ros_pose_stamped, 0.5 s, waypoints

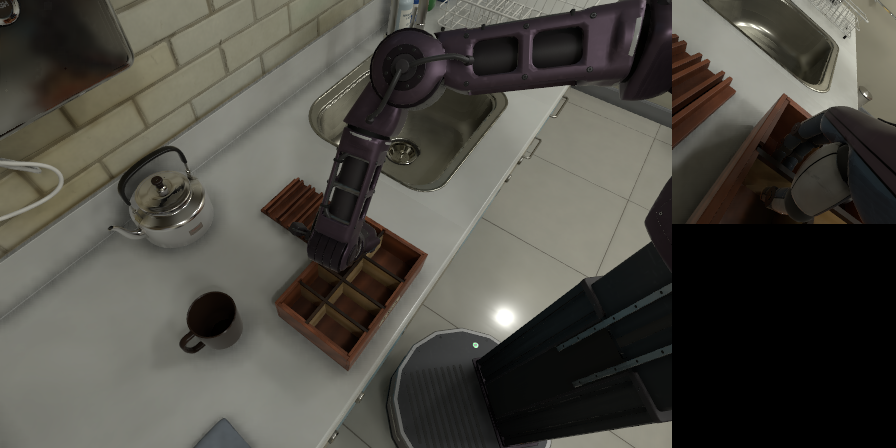R 408 -243 54, 6 -6 -100, -71 -70 0, 19, tips 12 23 104, 20 55 105, 6 55 105, -8 34 50, -19 34 45. Base. Camera 501 129 727, -9 -54 -84, -99 13 2
pose: {position: {x: 0.4078, y: -0.2426, z: 0.0535}, orientation: {x: 0.921, y: -0.387, z: 0.039, w: 0.016}}
gripper: {position: 0.0194}
thumb: {thumb_x: 0.0122, thumb_y: 0.0235, thumb_z: 0.1042}
index: {index_x: 0.0203, index_y: 0.0554, index_z: 0.1048}
middle: {middle_x: 0.0061, middle_y: 0.0554, middle_z: 0.1049}
ring: {ring_x: -0.0079, ring_y: 0.0339, ring_z: 0.0501}
little: {little_x: -0.0185, little_y: 0.0342, little_z: 0.0447}
base: {forward: 0.0000, left: 0.0000, turn_left: 0.000}

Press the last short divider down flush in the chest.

pose: {position: {x: 0.4068, y: -0.2422, z: 0.0814}, orientation: {x: 0.921, y: -0.387, z: 0.041, w: 0.015}}
gripper: {position: 0.0184}
thumb: {thumb_x: 0.0122, thumb_y: 0.0240, thumb_z: 0.1041}
index: {index_x: 0.0203, index_y: 0.0556, index_z: 0.1053}
middle: {middle_x: 0.0052, middle_y: 0.0551, middle_z: 0.1050}
ring: {ring_x: -0.0079, ring_y: 0.0336, ring_z: 0.0547}
little: {little_x: -0.0180, little_y: 0.0327, little_z: 0.0498}
base: {forward: 0.0000, left: 0.0001, turn_left: 0.000}
